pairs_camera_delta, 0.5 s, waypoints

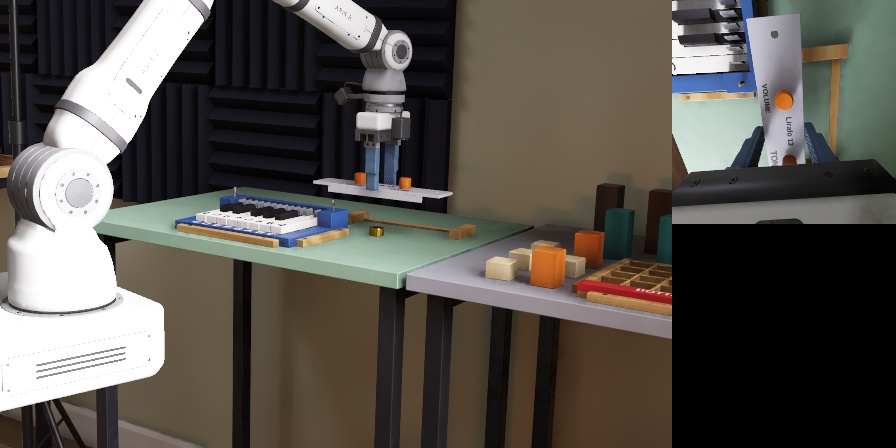R 79 -74 1738, -3 98 18, 53 -13 84, 51. Base. Camera 1119, 3 -98 -18

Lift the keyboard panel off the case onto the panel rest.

position x=+39 y=+11 z=+44 rotation rx=-0.1 ry=-0.5 rz=+0.0 grip=-6
